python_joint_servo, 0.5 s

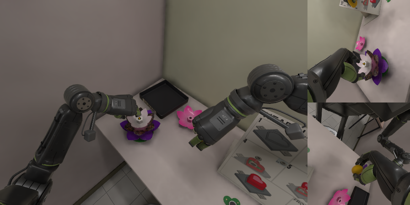R joints 83 53 -80 126 106 -71 -69, 337 -112 1009, 32 7 -94, -67 72 -18, 28, tips 15 26 124, 24 69 125, 6 69 126, -10 43 56, -22 41 51. L joints 17 27 -13 123 54 -85 -48, 439 144 934, 38 2 -93, -22 97 -7, 23, tips 15 -21 124, 15 -73 125, 6 -44 74, -10 -40 66, -21 -39 60. Torso joints 451. Base. Head 7 49. Camera 100 9 1417, 65 8 -75, 12 -99 0
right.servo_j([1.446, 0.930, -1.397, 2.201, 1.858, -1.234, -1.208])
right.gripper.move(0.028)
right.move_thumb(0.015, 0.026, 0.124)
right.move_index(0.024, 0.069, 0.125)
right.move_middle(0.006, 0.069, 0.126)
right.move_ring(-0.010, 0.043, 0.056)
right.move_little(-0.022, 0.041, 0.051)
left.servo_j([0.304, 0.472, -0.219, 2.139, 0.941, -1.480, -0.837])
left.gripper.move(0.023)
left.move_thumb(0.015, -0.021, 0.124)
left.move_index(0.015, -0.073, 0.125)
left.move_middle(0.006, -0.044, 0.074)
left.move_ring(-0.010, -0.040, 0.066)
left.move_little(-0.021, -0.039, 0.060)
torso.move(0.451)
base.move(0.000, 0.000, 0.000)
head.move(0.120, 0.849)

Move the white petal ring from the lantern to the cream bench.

right.servo_j([1.433, 1.192, -1.343, 2.373, 1.883, -1.220, -1.282])
right.gripper.move(0.013)
right.move_thumb(0.016, 0.038, 0.121)
right.move_index(0.023, 0.062, 0.123)
right.move_middle(0.006, 0.064, 0.124)
right.move_ring(-0.010, 0.042, 0.056)
right.move_little(-0.021, 0.041, 0.052)
left.servo_j([0.405, 0.416, -0.350, 2.053, 0.857, -1.455, -0.923])
left.move_index(0.015, -0.073, 0.126)
left.move_middle(0.006, -0.044, 0.075)
